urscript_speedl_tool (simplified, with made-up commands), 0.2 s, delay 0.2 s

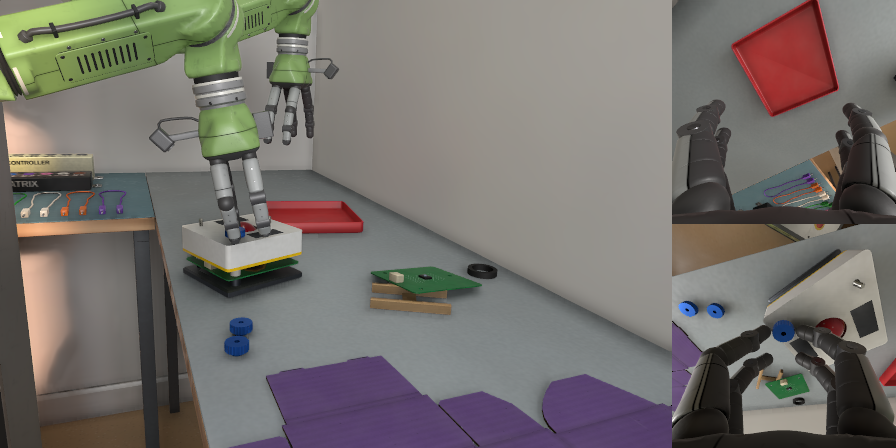R -103 177 643, 20 98 3, -18 0 98, 28, tips 19 -22 146, 18 22 147, -18 21 147, -18 -22 146. L -85 100 1041, 0 100 0, -24 0 -97, 126, tips 18 74 147, 18 -74 147, -18 -74 147, -18 74 147. Base. Camera 270, 1 26 97, 100 -4 0

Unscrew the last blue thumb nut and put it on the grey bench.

right: speedl(in_tool([0.009, -0.036, -0.004, 0.45, 0.01, 2.15]), a=5)
right: rq_move(210)
right: set_thumb([0.001, -0.012, 0.001])
right: set_index([0.000, 0.006, 0.001])
right: set_middle([0.000, -0.019, 0.000])
right: set_ring([0.000, 0.019, 0.000])
left: speedl(in_tool([0.000, 0.000, 0.000, 0.00, 0.00, 0.00]), a=5)
left: rq_move(0)
left: set_thumb([0.000, 0.000, 0.000])
left: set_index([0.000, 0.000, 0.000])
left: set_middle([0.000, 0.000, 0.000])
left: set_ring([0.000, 0.000, 0.000])
set_base([0.000, 0.000, 0.00])
